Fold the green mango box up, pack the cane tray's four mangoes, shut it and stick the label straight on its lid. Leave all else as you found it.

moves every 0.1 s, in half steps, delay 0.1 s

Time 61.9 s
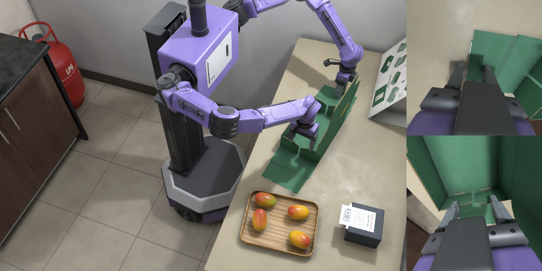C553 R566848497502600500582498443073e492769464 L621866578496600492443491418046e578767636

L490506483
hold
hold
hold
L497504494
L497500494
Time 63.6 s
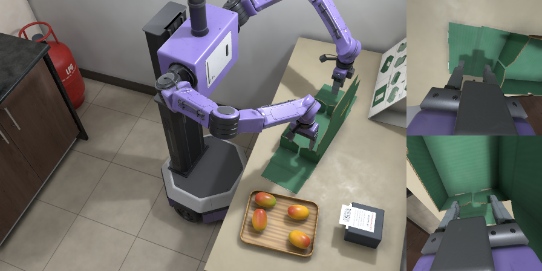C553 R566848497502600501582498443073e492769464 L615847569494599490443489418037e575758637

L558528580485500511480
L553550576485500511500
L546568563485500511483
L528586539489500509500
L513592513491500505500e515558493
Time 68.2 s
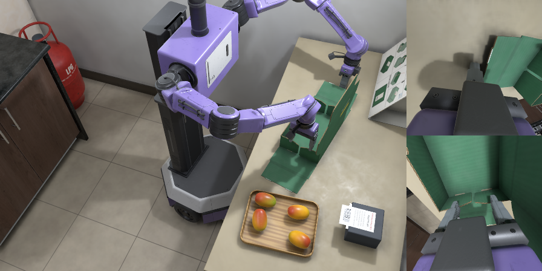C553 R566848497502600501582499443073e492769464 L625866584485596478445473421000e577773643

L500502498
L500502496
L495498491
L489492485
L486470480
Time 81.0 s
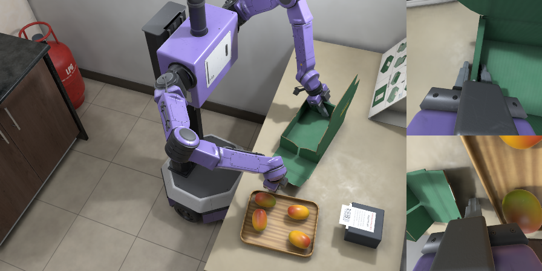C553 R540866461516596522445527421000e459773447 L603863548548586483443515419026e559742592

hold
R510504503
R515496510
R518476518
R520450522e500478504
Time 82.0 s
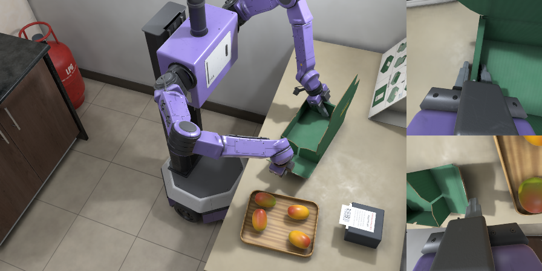C553 R548848472516596521445527421000e462764449 L603863548548586483443516419026e559742592

R552450567502500500500
R550466563504500498500e538484518
R545478555507500495518
R539494548511500493500
R536506542515500491540
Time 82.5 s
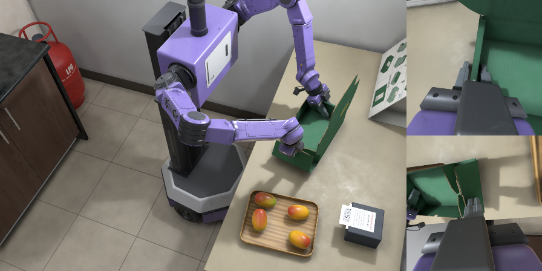C553 R557841485518595525446531422032e470760453 L603863548548586483443516419026e559742592

R532520537517500490526
R532528537517500488523
R534532540515500489500
R536530544511500493512
R538526546e537520512
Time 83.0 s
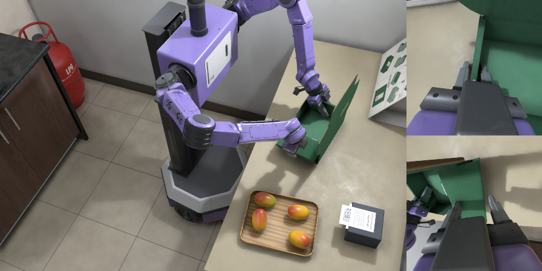C553 R563846494525590535449543426078e474765453 L602863548547586483443516419026e559742592

R538522546e542512518
R534518542493498505500e550500527
R529518533487500509500e555488536
R522518524478500516500
R515522514472500519500
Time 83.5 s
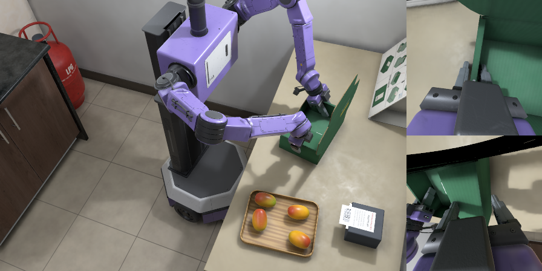C553 R568849502520594528447534423078e484765459 L603863548548586483443516419026e559742592

R510524505466500521500
R508528499460502518497
R507530493459504512500
R505532488457504504495
R504534482461502492500e529470551
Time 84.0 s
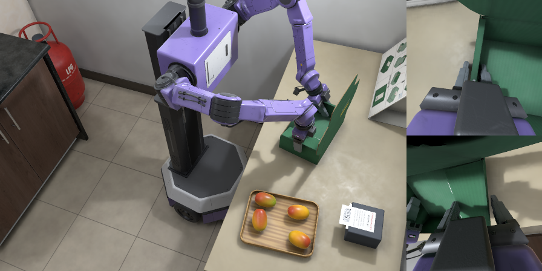C553 R569854502511599500443506418070e496758473 L603863548548586483443516419026e559742592

R504536480466502480493e518468542
R502536480469500473500e512466541
R502532480471500471488
R500526478473500471500
R506496505509500509497e495510485 L506504497500500500500
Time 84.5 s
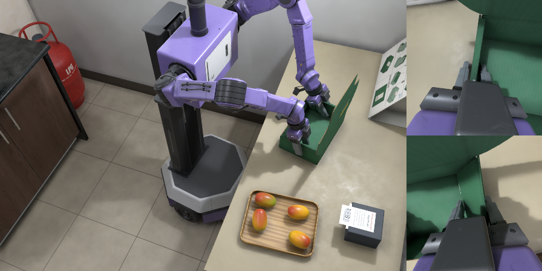C553 R568860498530593478443499418048e499750483 L602863548547587483443516419026e559742592

hold
L506504497
hold
hold
hold
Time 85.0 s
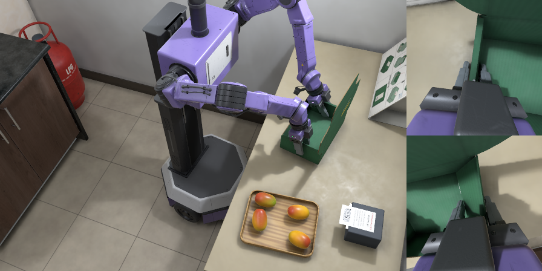C553 R569858499521597487443501418049e498753478 L603863548546587484442515420026e558741591

hold
R498504498491498493500 L502508496
R496508496483496484500 L502510496
R495512489476496478503 L502512498
R495512485474498477490e513470552
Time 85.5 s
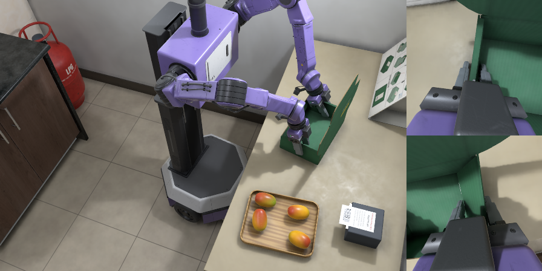C553 R569860499530593479445499417050e499750483 L603863547546587483443515420026e558741591

R496508483476498479500
R496502483480498484490
R494502481476498496486
R492504479475500506500
R496504483479500510500
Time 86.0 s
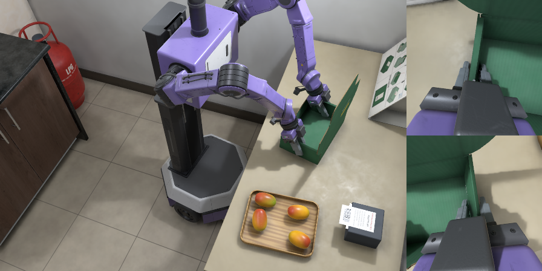C553 R567860496537587467445491417027e501746491 L602863548546587484443515420026e558741591

R497504488
hold
R499504490496500502490
hold
L504510496
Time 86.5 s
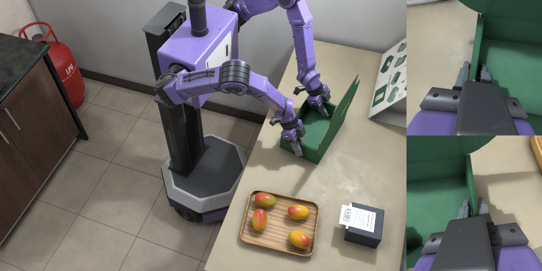C553 R567860495535586464446487417021e502746493 L602863548546587484443515419026e558741591

hold
R500502496496502504495
hold
hold
hold
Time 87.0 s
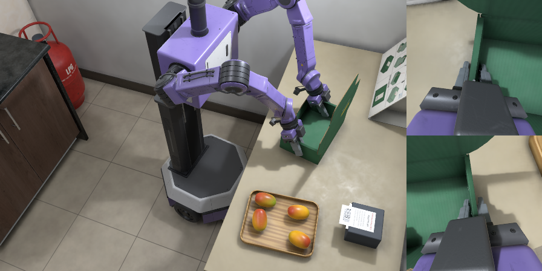C553 R567860495535586463445487417019e502746493 L602863548546587484443515419026e558741591

hold
hold
hold
R502514496
R502524498496500502500
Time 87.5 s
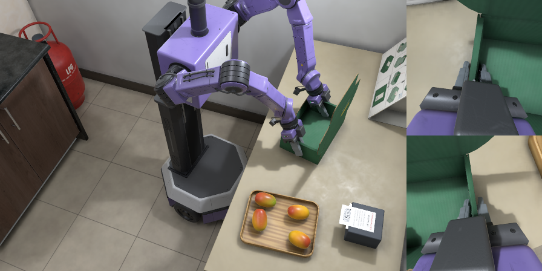C553 R567860495535586463445486417019e502746493 L602863548546587484443515419026e558741591

R502530498
R502536498
R502532498498500504506
hold
hold
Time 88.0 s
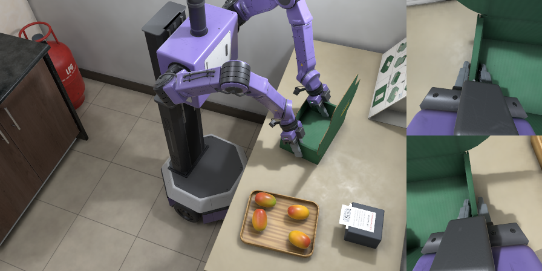C553 R566862495535586464446487417019e503747493 L602863548546587484443515420026e558742591

R502526498494500503510
R502526496492500503507
hold
R503524494492502501500
hold
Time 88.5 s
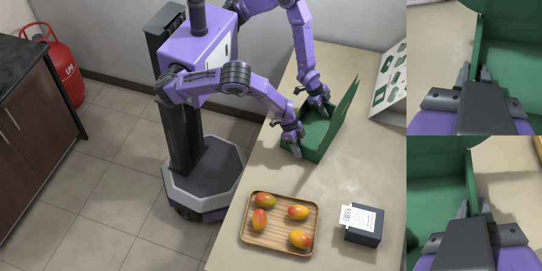C553 R566863495533587463447485417027e503748493 L602863548546587484443515419026e558742591

hold
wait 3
R502502496494506497500
R502486496496506498500
R502484496
R504490498
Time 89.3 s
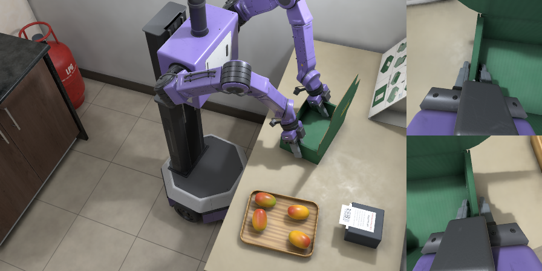C553 R566861495533587462446485418026e503747494 L602863548546587484443515419026e558741591

R502498498
Re502502498
hold
R502502498500500500494
hold
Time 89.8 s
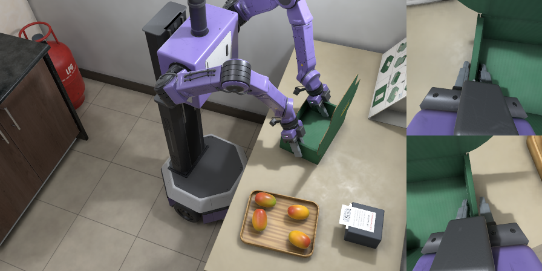C553 R566861495533586461445484418021e503746494 L602863548546587484443515419026e558741591

R502502498500500500494
hold
R502504498
R502504498498502502494
hold
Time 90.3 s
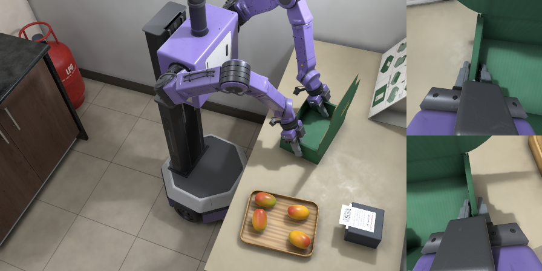C553 R566861495535586463445487418018e502746493 L602863548546587484443515419026e558741591

hold
R502512498494500503504
R502522498
R502528498
R502532498
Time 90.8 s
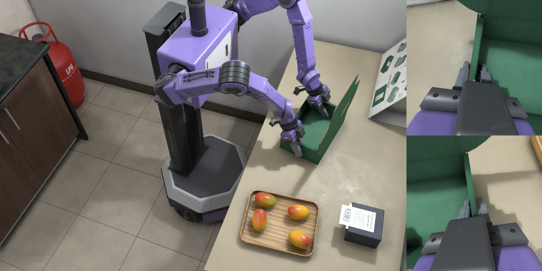C553 R567861495536586464445488417018e502747493 L602863548546587484443515419026e558742591

R502534498
hold
hold
R500528498493502507510
R500530496491502507508
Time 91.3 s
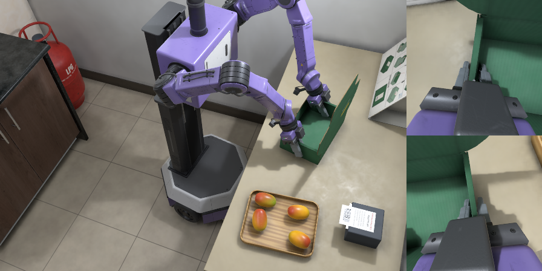C553 R567862495535587464446488417028e503747493 L602863548546587484443515420026e558742591

R500526496489502507500
hold
hold
hold
hold
